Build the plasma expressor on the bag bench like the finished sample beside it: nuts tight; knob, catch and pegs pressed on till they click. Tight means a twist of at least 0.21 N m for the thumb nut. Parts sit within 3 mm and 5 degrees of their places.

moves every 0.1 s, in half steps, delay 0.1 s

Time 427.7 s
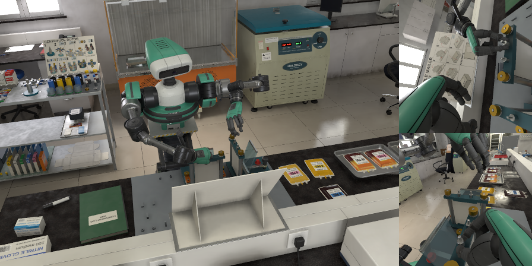C532 R491744587491576565597493521002t517535624i517557626m506546563r490543556l478542551e415716607 L534719600540586467548511587034t515478624i524429625m506429625r490460566l479461559e576703701

L435502478456462450500e471460365
L436508489461462448500e451462344
L438512502466464448500e431466342
L452510511476472460500
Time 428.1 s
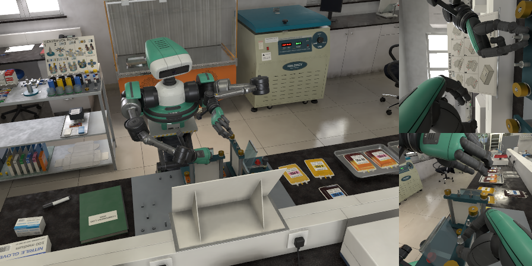C532 R491744587491576565597493521002t517535624i517557626m506546563r490543556l478542551e415715607 L524718596574555461531524592034t515478624i524429625m506429625r490460566l479461559e571696677

L463510515483480471500e436462415
L468510517490486479500e424416442
L470508518492488480500e389354462
L476504517491486482500e364342479
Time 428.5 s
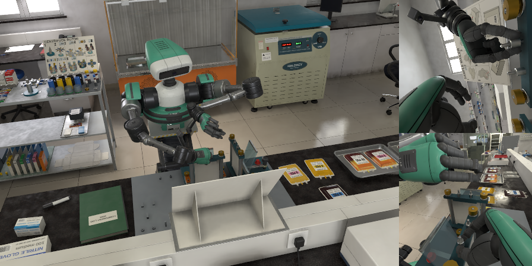C532 R491745587491575565597493521002t517535624i517557626m506546563r490543556l478542551e415716607 L516720598589532467523531592034t515478624i524429625m506429625r490460566l479461559e557687657

L482504518491484482500e356374486
L488504514495490488500e400432493
Le455472499
L502502501500498500500
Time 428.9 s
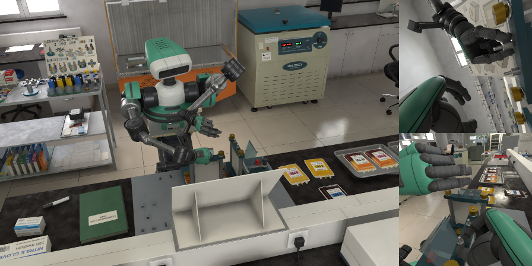C532 R491745587492576565597493521002t516535624i517557626m506546563r490543556l478542551e415715607 L513719602595518474519534592034t515478624i524429625m506429625r490460566l479461559e532661654

hold
hold
R500504500504500502500
R502504501504500505500
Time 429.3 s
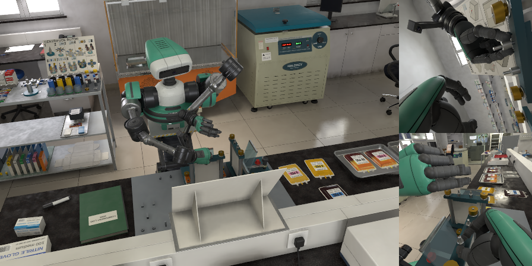C532 R491745587491575565597493521002t516535624i517557626m506546563r490543556l478542551e415716607 L513720602595518474518534592034t515478624i524429625m506429625r490460566l479461559e530661654

R503506499506500505500
R503508499504500505500
R502508501504500502500
R500508500
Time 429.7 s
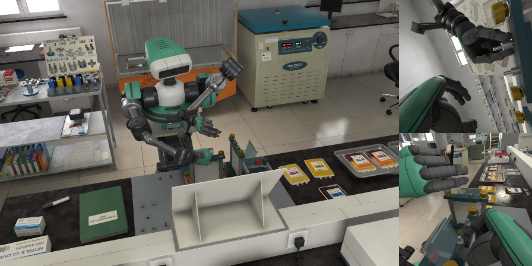C532 R491745586490573568598495521002t517535624i517557626m506546563r490543556l478542551e419715608 L513720602595518474518534592034t515478624i524429625m506429625r490460566l479461559e530661654

hold
L500500500
hold
hold
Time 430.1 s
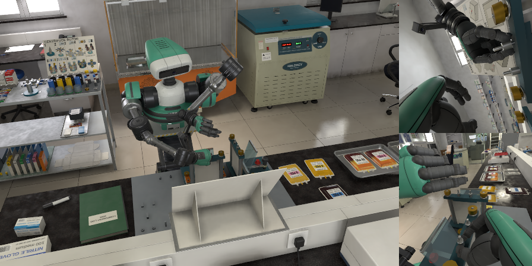C532 R491745586489572568598495521002t517535624i517557626m506546563r490543556l478542551e419715609 L513720602595518474518534592034t515478624i524429625m506429625r490460566l479461559e531661654

R499502502
R499498502t499512496i502487495
Rt500504499i501495499
Rt501499500i500501500
Rt501499500
